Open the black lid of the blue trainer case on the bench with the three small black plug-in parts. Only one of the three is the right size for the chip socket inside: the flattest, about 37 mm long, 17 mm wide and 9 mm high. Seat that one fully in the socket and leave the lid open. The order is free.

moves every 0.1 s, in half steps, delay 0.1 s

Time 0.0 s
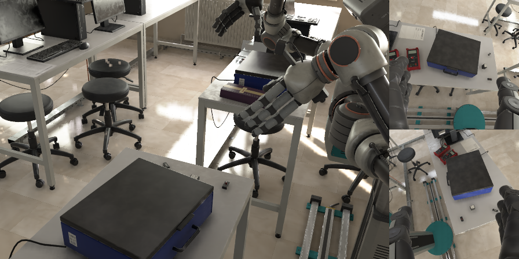C529 R536590582463567436421514560126t500425645i523574647m500574647r477574647e586618666 L537593450435568535536487592126t500576645i523426647m500426647r477426647e606612380

hold
B500500504
B500500515
B500500529
B500500543
B500500555
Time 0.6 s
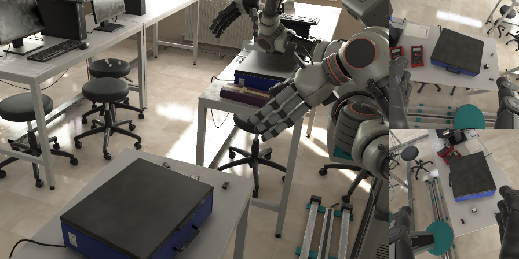C529 R532590574468567433417514553126t500425645i523574647m500574647r477574647e576618661 L543593442433568530529487595126t500576645i523426647m500426647r477426647e618612378

B500500564
B500500570
B500500572
B500500572
B500500568
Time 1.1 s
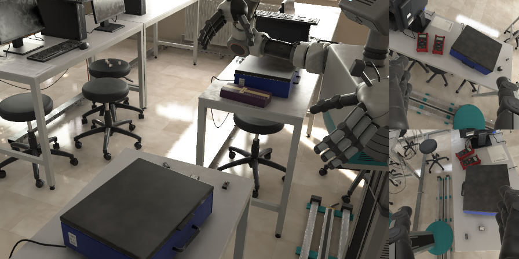C529 R524590544486567427406514530126t500425645i523574647m500574647r477574647e543618640 L569593420427568511503487599126t500576645i523426647m500426647r477426647e658612377

B500500561
B500500552
B500500541
B500500527
B500500512
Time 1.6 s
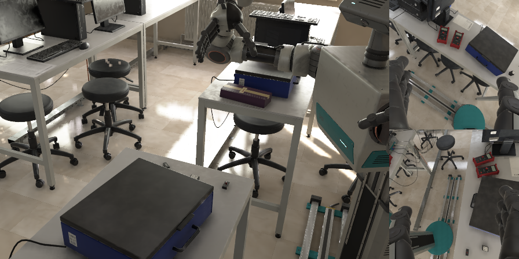C529 R523590523500567426402513512126t500425645i523574647m500574647r477574647e525618620 L589593408426568498486487598126t500576645i523426647m500426647r477426647e684612383

hold
hold
Ri500501499r500501499 B500500500
Ri500508497r500508497
Ri500517492r500517492
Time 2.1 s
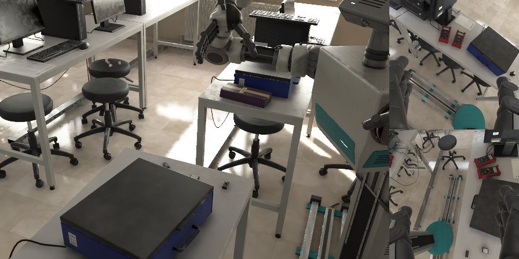C529 R523590522500567425402514512126t500425645i523574646m500574647r477574646e524618620 L590593409426568498485487598126t500576645i523426647m500426647r477426647e685612383

Ri500524486r500524486
Ri500519487r500519487
Ri500514489r500514489
hold
hold
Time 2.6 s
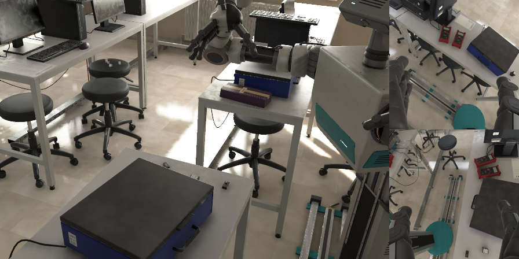C529 R523590522500567426402514512126t500424645i523599631m500574647r477599631e524618620 L590593409426568498485487598126t500576645i523426647m500426647r477426647e685612383

hold
R498512495503500504500t500505500m500496500
R496528489505498507500t500510500m500490500
R494546479508496511500t500512500m500488500
R490562471512496517500t500510499m500489499
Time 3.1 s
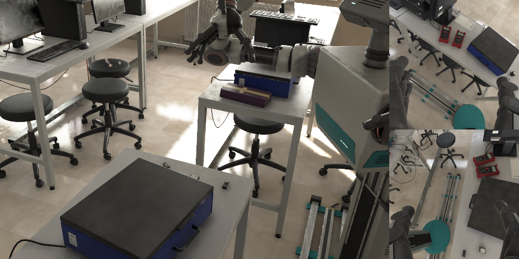C529 R522594521498569427401510511119t500431646i523602629m500567647r477602629e524619619 L590593409426568498485487598126t500576645i523426647m500426647r477426647e685612383

R487580463514496520500t500508499m500490499
R487592458517496524500t500507500m500489500
R487598458518496527500t500506500m500488500
R487598458518496527500t500507500m500487499
R487598458516496526500t500507500m500489496
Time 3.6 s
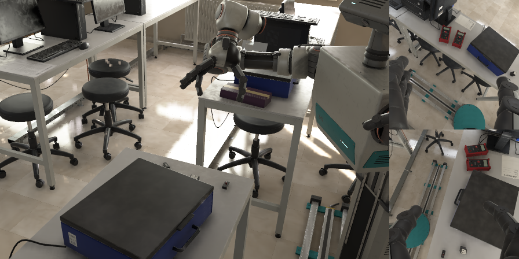C529 R518621509484578439401485506088t500443645i523602629m500548646r477602629e522628612 L590593408426568498485487598126t500576645i523426647m500426647r477426647e685612383

R487596458516496526500t500508500m500495499
R487598458518494527500t500508500m500497498
R488598456518494527500t500509498
R488598456518496527500t500506497
R487598458518496527500t500506500i500498502m500487497r500498502
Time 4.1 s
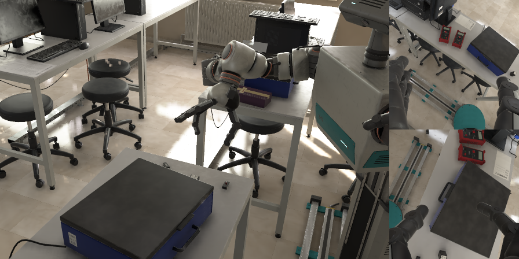C529 R514648498468581451408461496070t500453644i523602629m500541644r477602629e522638602 L590593408426568498485487598126t500576645i523426647m500426647r477426647e685612383

R485600457518496527500t500499501i500501500m500500499r500501500
R485600457516496526500t500503498
R487600458516496526500t500512498i500498502m500491498r500498502
R487600458517494528500t500502497i500500499m500503500r500500499e509532453
R486598455517494528500t500500498i500500499r500500499e509526451
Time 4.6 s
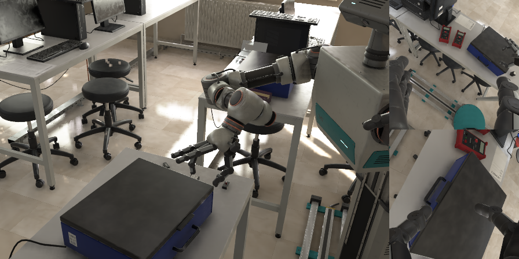C529 R510675486450578463420442483055t500461643i523601631m500533642r477601631e524648590 L590593408426568498485487598126t500576645i523426647m500426647r477426647e685612383

R487598458516496526500i500502499m500508501r500502499e512530448
R487588463514496522500e515530452
R489574468513496520500e514524458
R494554477509498513500
R495534487505498509500
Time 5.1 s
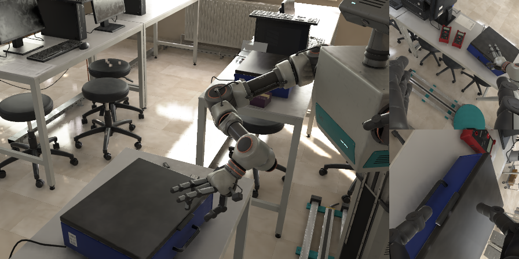C529 R507696477437572471433431472066t500458641i523603629m500541643r477603629e527655577 L590593408426568498485487598126t500576645i523426647m500426647r477426647e685612383

R496516494502498505500
hold
hold
hold
R491504496
R480508490
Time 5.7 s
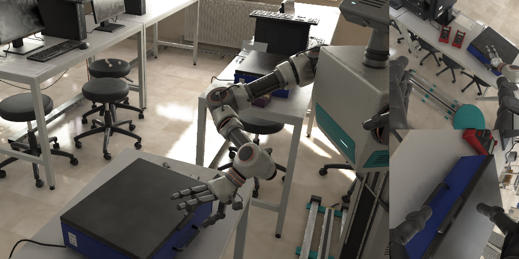C529 R507698476436571471435429471066t500457641i523603629m500541643r477603629e528656577 L590593408426568498485487598126t500576645i523426647m500426647r477426647e685612383

R471512486
R466516483500502500500
R460518481e502498483
R458516482e499494484
R457516483e500496487
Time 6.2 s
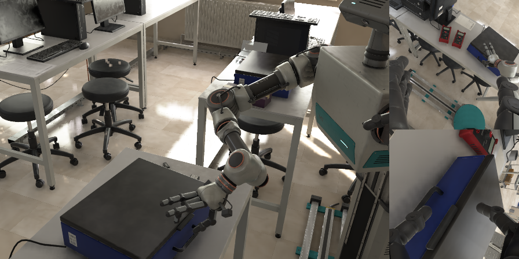C529 R498702472435571472435430472066t500457641i523603629m500541643r477603629e528656572 L590593408426568498485487598126t500576645i523426647m500426647r477426647e685612383

R459514489e501498489
R465508499e499496497
R471502508499500502500
R480500510
R487498509
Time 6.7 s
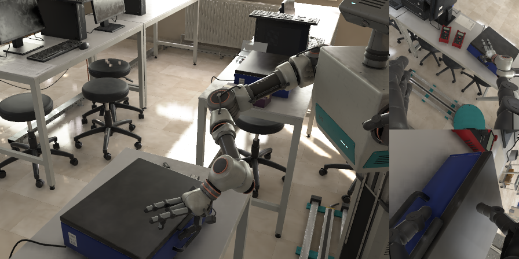C529 R488705471435571472435429472066t500457641i523603629m500541643r477603629e528655572 L590593408426568498485487598126t500576645i523426647m500426647r477426647e685612383

R490496506
R493492505
R493484505t500503500
R492472507
R494456508t500506499
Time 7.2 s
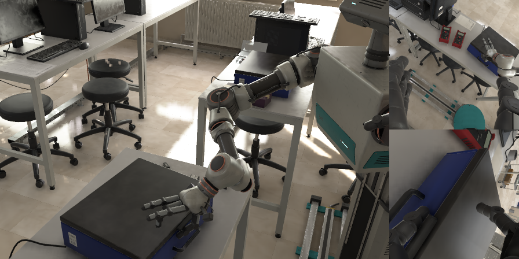C529 R487703471435571471435429472071t500452641i523603629m500541643r477603629e528654573 L590593408426568498485487598126t500576645i523426647m500426647r477426647e685612383

R494442508t500509499e486464506
R488426510t500510499e481452506
R483414512t500510499
R477404515
R472396517e481440515
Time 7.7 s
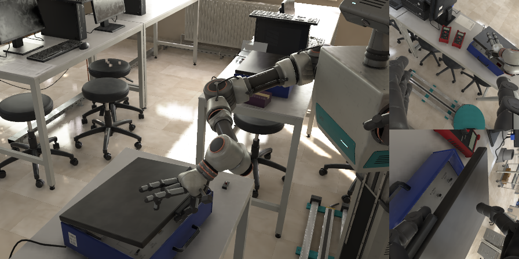C529 R485684473435570472435429472065t500458641i523603629m500541643r477603629e524643575 L590593408426568498485487598126t500576645i523426647m500426647r477426647e685612383

R465396521e482434518
R461398525e486440520
R455398529499500502500t500503500e488442521
R451402532497500505500e490446529
R447408536496500507500t500502500e492452530
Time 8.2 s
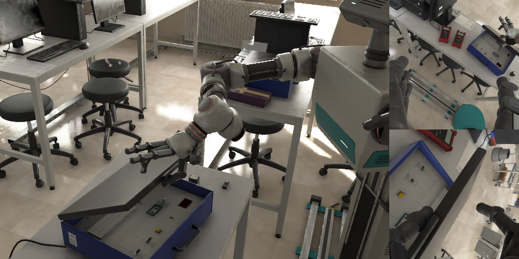C529 R474657479434570471436428473064t500459641i523603629m500541643r477603629e520628581 L590593408426568498485487598126t500576645i523426647m500426647r477426647e685612383

R443414539498500508500e495458529
R439420543499500506500t500502500e498460532
R433426545497500505500e498464530
R428434547496500507500e498472532
R424442550496500507500t500502500e500474531
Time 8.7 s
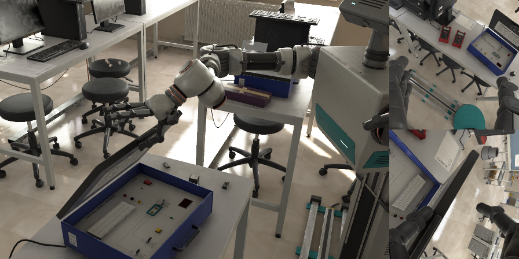C529 R459637489430565470440424474065t500458641i523603629m500541643r477603629e519619588 L590593408426568498485487598126t500576645i523426647m500426647r477426647e685612383

R420448554496500507500
R417456555498500508500
R415464556498500508500t500501500
R416472554496500507500
R418480554496504507500
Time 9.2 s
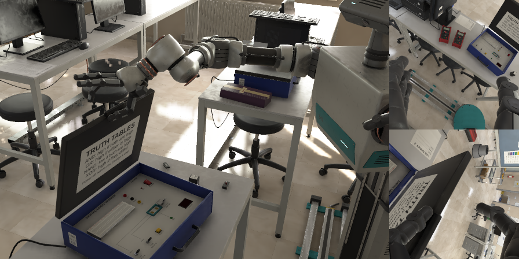C529 R435623504426559468446419476065t500458641i523603629m500541643r477603629e519613594 L590593408426568498485487598126t500576645i523426647m500426647r477426647e685612383

R423488553496508507500e500494500
R431494546498508508500e501496498
R438498541498508508500e500502491
R448502534499506506500t500499500e500502491
R457504528498506504500
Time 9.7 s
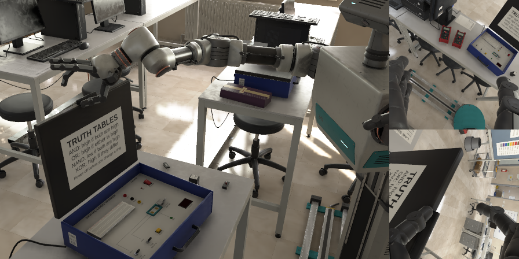C529 R415621517421554471449416482064t500459641i523603629m500541643r477603629e519613592 L590593408426568498485487598126t500576645i523426647m500426647r477426647e685613383

R468504520498504504500
R478506514
R489502508
hold
hold
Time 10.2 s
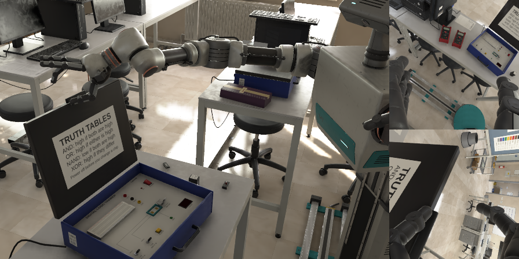C529 R409621521420553472450415483066t500457641i523603629m500541643r477603629e519613591 L590593408426568498485487598126t500576645i523426647m500426647r477426647e685612383

hold
R509502495t500505494m500495492
R522502486t500510489m500489488
R542500474t500512488m500489489
R560498463t500509492m500489494
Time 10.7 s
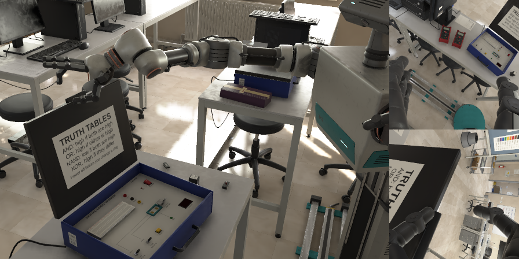C529 R414622518419552472450415483048t500466633i523603629m500531632r477603629e519614593 L590593409426568498485487598126t500576645i523426647m500426647r477426647e685612383

R577498451m500491498
R590498444m500495500e500502509
R593498441t500502500m500496500e500498500
R593498443t500504501e500494491
R591500446t500507501m500498499
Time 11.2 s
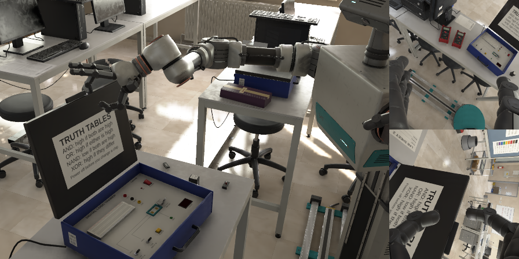C529 R438621504419552472451415483033t500472628i523603629m500523631r477603629e519615594 L590593409426568498485487598126t500576645i523426647m500426647r477426647e685612383

R586502455501500498500t500511498i500496504m500491496r500496504
R574514476503500495500t500503500i500500501m500499500r500500501
R562524501505500494500t500503498i500498502m500492497r500498502
R547536532506500492500t500497501i500501499m500504502r500501499
R534548559510500489500t500498501e504510555
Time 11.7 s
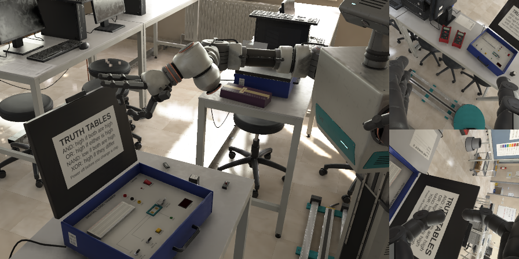C529 R456626501421555474448417481020t500479628i523601631m500517628r477601631e519618597 L590593408426568498485487598126t500576645i523426647m500426647r477426647e685613383

R523558576511498487500i500502498r500502498
R519562585511498487500
R517564588511498487500
R517562588511498487500i500503497r500503497e522518578
R518562587511500486500e527512578
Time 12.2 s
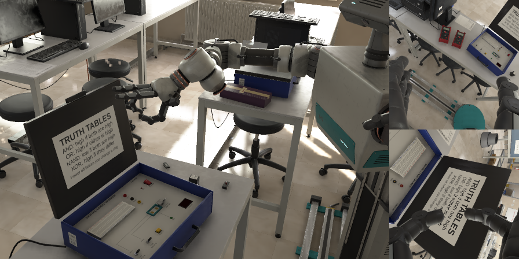C529 R462642524428565478440425472027t500477629i523600631m500522630r477600631e524623618 L590593408426568498485487598126t500576645i523426647m500426647r477426647e685612383

R518560587511500486500
R518560587511500487500
R518562587511498487500
R517562588511498487500
R515562588511500487500e541508567
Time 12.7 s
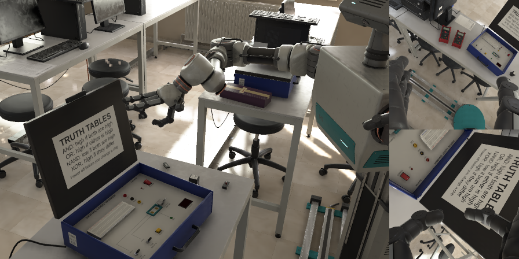C529 R467659548436575485433435465028t500477629i523600631m500522630r477600631e533628637 L590593408426568498485487598126t500576645i523426647m500426647r477426647e685612383

R516562586511500487500
R518560587511498487500
R518560587511498487500
R518562587511500487500
R517562584509500487500
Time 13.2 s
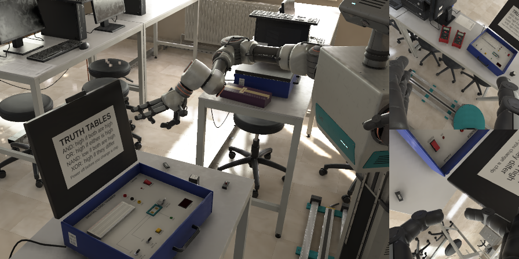C529 R471675570444582491427446459028t500477629i523600631m500522630r477600631e542630650 L590593408426568498485487598126t500576645i523426647m500426647r477426647e685612383

R516562581509498487500
R510566570508498484500e529498527
R507574555508500479500
R499578535506500474500
R495584520503500470500
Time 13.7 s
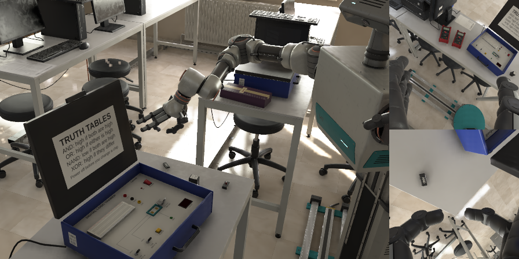C529 R475694588458591497420461454028t500477629i523600631m500522630r477600631e551631658 L590593409426568498485487598126t500576645i523426647m500426647r477426647e685612383

R490588506501500467500
R487590498500500464500
R488578497500500469500
R491564496501500476500
R495544497502500483500e475510465
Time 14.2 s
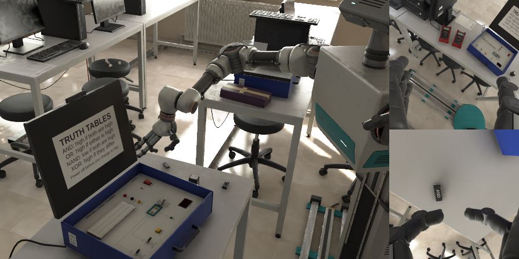C529 R473717589487599497412487454028t500477629i523600631m500522630r477600631e543638648 L590593408426568498485487598126t500576645i523426647m500426647r477426647e685612383

R496528498501500489500
R498512499500500496500
hold
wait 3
R498500499
hold
